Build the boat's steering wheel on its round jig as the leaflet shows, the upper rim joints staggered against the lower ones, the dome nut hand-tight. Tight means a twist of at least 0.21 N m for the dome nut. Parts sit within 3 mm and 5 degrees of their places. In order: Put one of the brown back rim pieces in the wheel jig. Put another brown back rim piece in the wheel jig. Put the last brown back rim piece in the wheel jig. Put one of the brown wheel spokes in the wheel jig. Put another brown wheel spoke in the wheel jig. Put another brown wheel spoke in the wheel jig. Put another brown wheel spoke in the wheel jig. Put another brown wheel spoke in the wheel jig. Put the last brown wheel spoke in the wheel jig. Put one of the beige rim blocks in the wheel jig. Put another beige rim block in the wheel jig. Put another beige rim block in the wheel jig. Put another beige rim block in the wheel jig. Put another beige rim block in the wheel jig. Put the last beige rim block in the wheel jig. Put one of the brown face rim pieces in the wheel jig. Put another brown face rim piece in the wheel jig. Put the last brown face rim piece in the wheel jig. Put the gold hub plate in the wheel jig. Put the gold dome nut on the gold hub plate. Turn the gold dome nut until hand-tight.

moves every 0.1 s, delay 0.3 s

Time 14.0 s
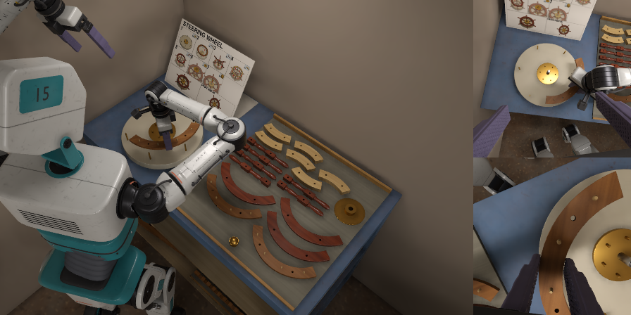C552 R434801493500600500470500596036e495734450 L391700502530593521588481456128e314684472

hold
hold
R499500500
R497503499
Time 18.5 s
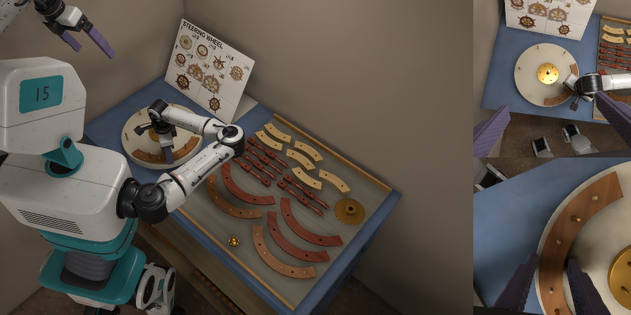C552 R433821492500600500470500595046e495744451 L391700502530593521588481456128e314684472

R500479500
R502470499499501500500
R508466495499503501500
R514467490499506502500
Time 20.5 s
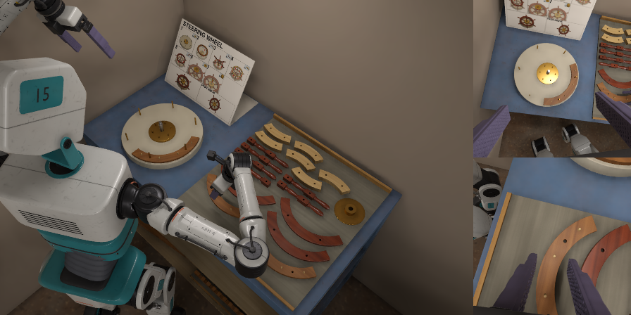C552 R484811444472593524564500577046e505746352 L391700502531593521588481456128e314684471

hold
R500499500500500500500
hold
R500500500
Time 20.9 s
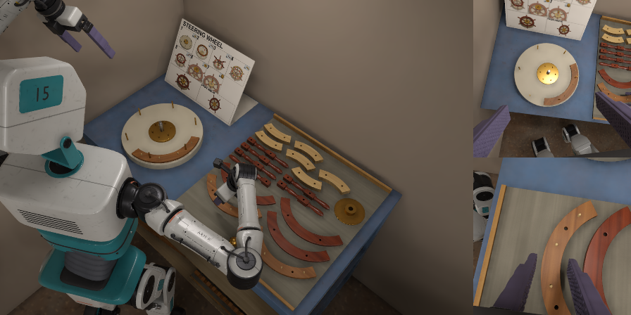C552 R486813442472593525568500574046e504746350 L391700502530593521588481456128e314684472

R501503500
R501507500
R501513500
R501519500
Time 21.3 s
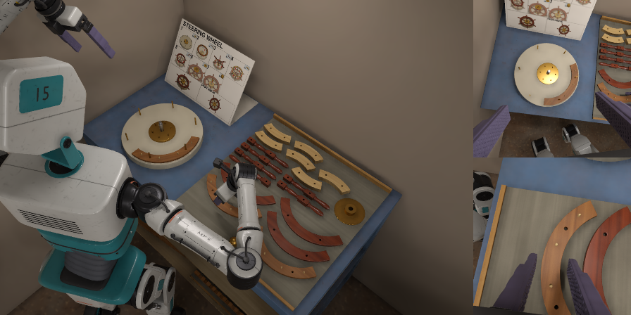C552 R486813442472593525568500574046e504746350 L391700502530593521588481456128e314684472

R500522500
R500521500
R500516500
R500510500
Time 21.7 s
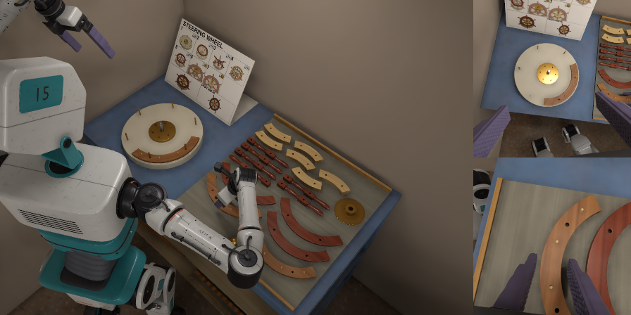C552 R487821442472593525568500574046e505745351 L391700502530593521588481456128e314684472

R500505500
hold
hold
R500500500500500500460
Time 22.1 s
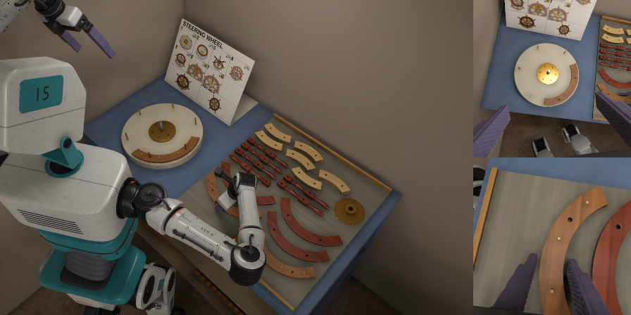C552 R487826442472593525568500574046e506744352 L391700502530593521588481456128e314684472

R500500500500500500460
R500500500500500500460
R500500500500500500460
hold
hold
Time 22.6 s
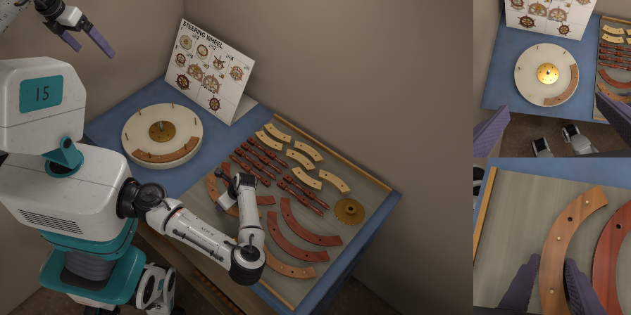C552 R487826442472593525568500574036e506744352 L391700502530593521588481456128e314684472

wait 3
R500494500e498504497
R500487500
R498476504500501500500
R496466510500503500500
R493460520500504500500
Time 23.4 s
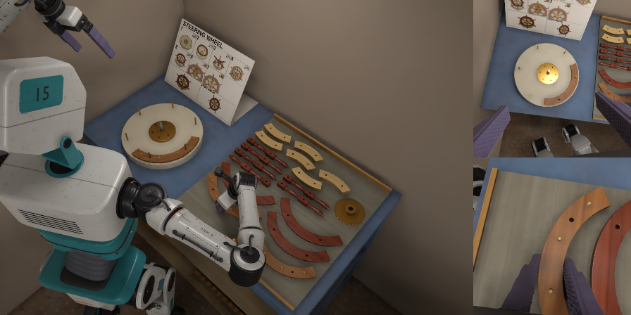C552 R487823442472593525568500574035e505745352 L391700502530593521588481456128e314684472

R489460530500506500500
R483467541500509500500
R478475550501511500500
R474486555501513501500
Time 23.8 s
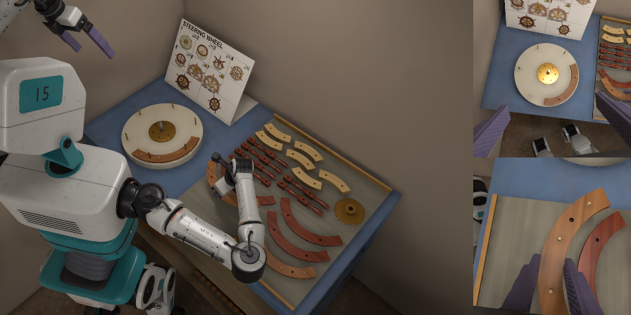C552 R484807450475593527572500569035e509745358 L391700502530593521588481456128e314684472

R470495557501514501500
R467499556501514500500
R464499555501513500500e500493573
R461500553501513500500e493490573
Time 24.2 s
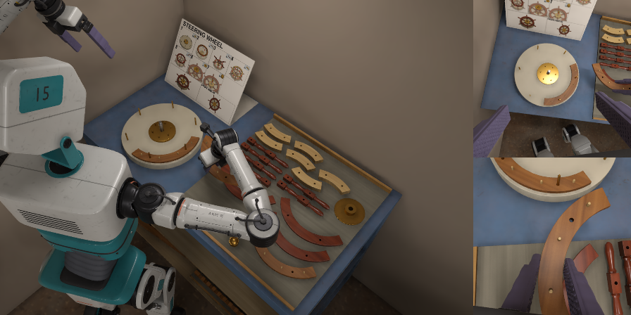C552 R472800474480593531584501554035e518743385 L391700502530593521588481456128e314684472

R460500551501513500500
R457500548501513500500
R455500546501514500500
R452500543501514500500
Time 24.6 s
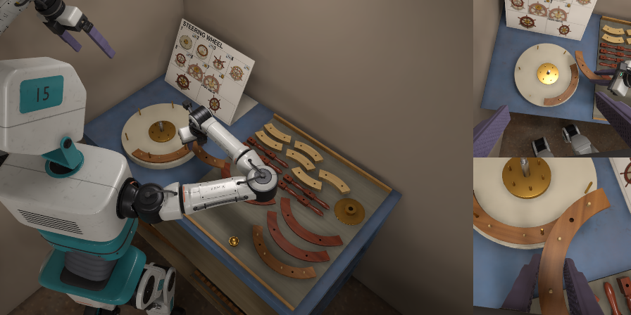C552 R456800497486593534593500537035e515740418 L391700502530593521588481456128e314684471

R450500540501513500500e457493558
R448500536501513500500e451493553
R446500533501513500500e447494547
R444500530501513500500
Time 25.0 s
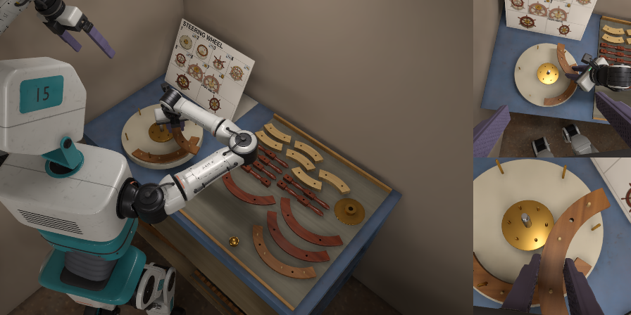C552 R434799516493593536598500517035e499737446 L391700502530593521588481456128e314684471

R443501526501512500500
R445503521502512500500
R449506516502511500500
R458512511501509500500
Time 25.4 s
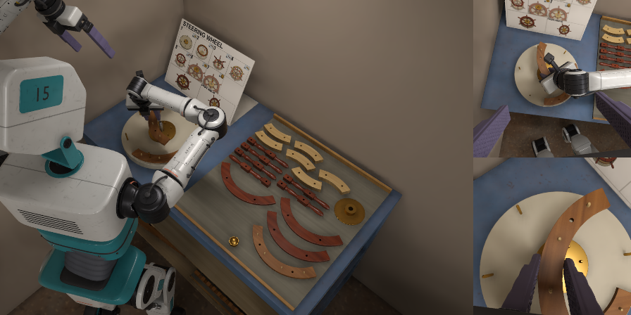C552 R409800529501593536600500498035e473736465 L391700502530593521588481456128e314684472

R468517507501507500500
R481515505501504500500
R491510503500502500500
R497505501
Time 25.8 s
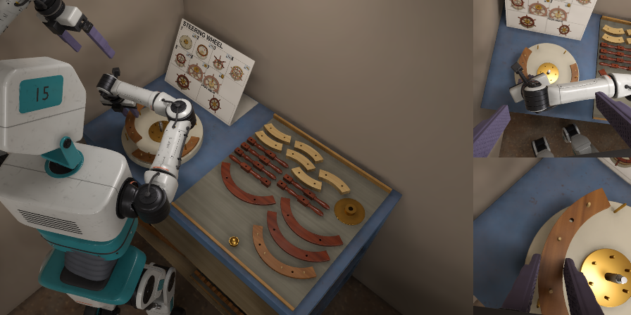C552 R390804533506593537599500484035e451738472 L391700502530593521588481456128e314684472

R499502500
hold
hold
R501501500
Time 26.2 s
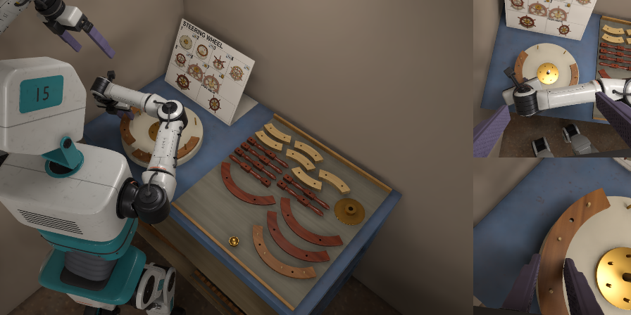C552 R387807534507593537598500482035e448740472 L391700502530593521588481456128e314684472

R500503500501500500500
R500505500
R500506500
R500506500
R500506500
R500506500
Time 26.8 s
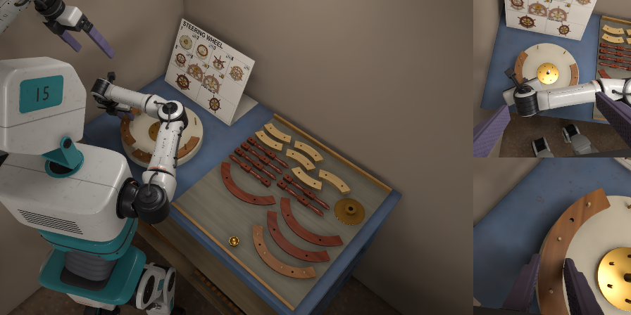C552 R387809534507593537598500482035e448741472 L391700502530593521588481456128e314684472

R500507500
R500506500
R500505500
R500505500
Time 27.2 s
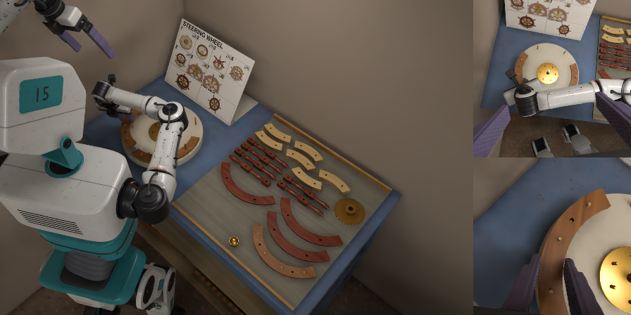C552 R387811534507593537598500482035e448742472 L391700502530593521588481456128e314684472

R500505500
R500505500
R500506501
R500506501
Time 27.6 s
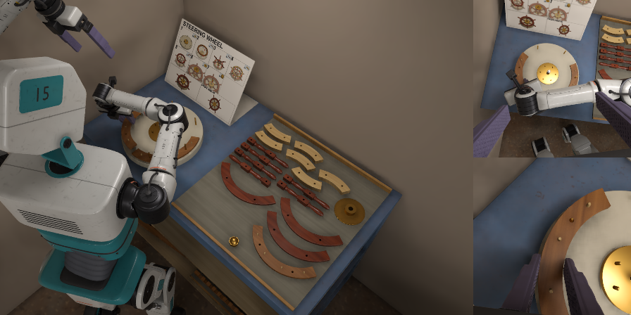C552 R387814534507593537598500482035e448743472 L391700502530593521588481456128e314684472

R499505501
R500506500
R500506500
R500506501500501500500
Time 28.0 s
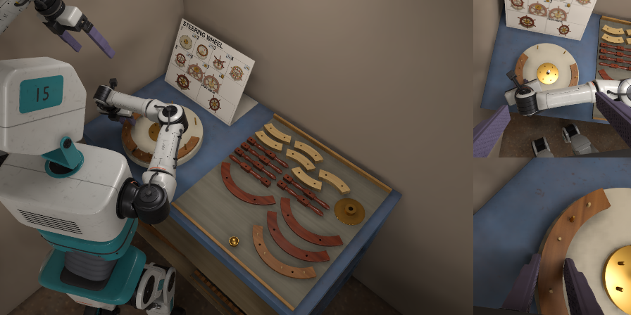C552 R387816534507593537598500482035e448745472 L391700502530593521588481456128e314684472

R500506501
R500505501
R500504501
hold
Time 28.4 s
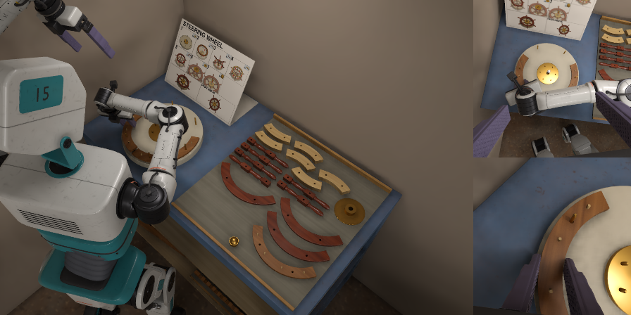C552 R387818534507592538598499482035e447746472 L391700501530593521588481456128e314684472

hold
R500500500500500500500
hold
hold
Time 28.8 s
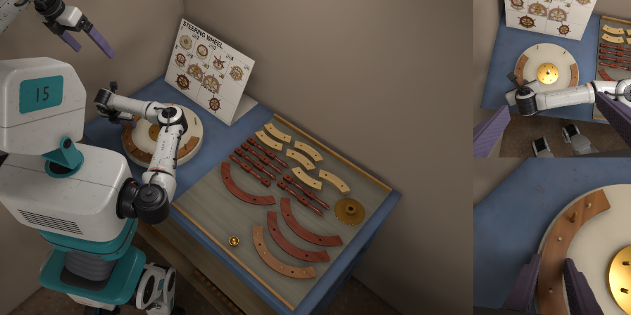C552 R387819534507592538598499482035e447746472 L391700501530593521588481456128e314684472

hold
R500500500500500500515
R500500500500500500511
hold
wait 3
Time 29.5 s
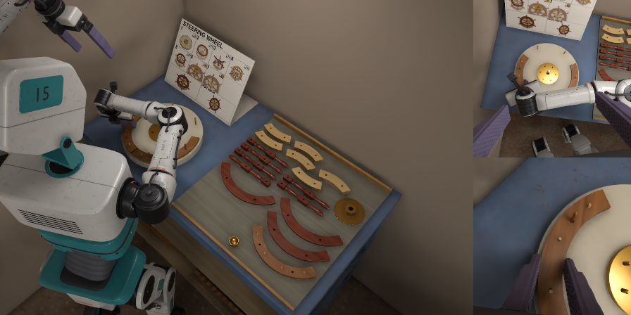C552 R387819534507592538598499482035e447746472 L391700502530593521588481456128e314684472

hold
R500497500
R500492501499501501500
R502482501
R504470500
R509465498500502500500
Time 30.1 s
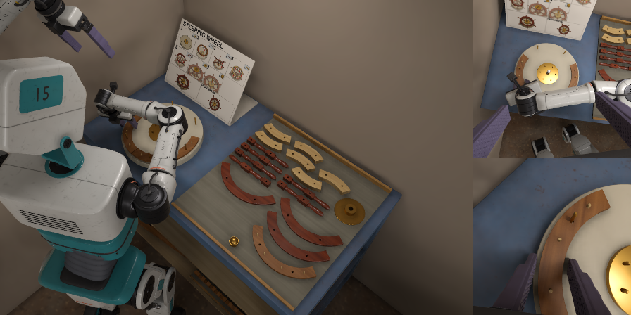C552 R387818534507592538598500482046e447745472 L391700502530593521588481456128e314684472

R518466496499504500500
R531475494498506500500
R542486492498509500500
R552495488498511500500
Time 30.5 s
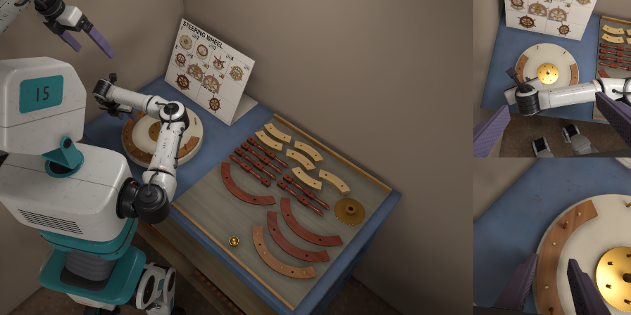C552 R390806534507593537598500480046e452738472 L391700502530593521588481456128e314684472

R559499483498513501500
R563500479497514501500
R563501476497515501500
R561501473497515501500
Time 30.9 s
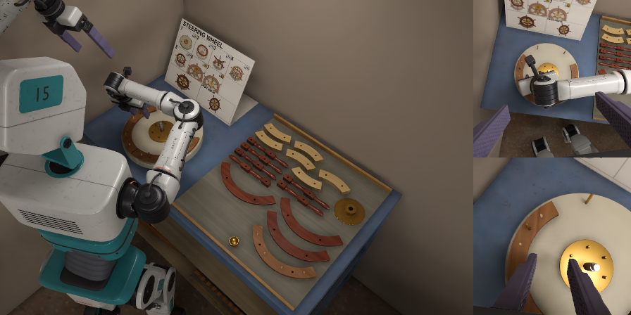C552 R410800529512593533594500466046e469736467 L391700502531593521588481456128e314684472

R561501469497515501500
R559500466497515501500e541498465
R557501464496516501500e538497462
R555501461496516501500
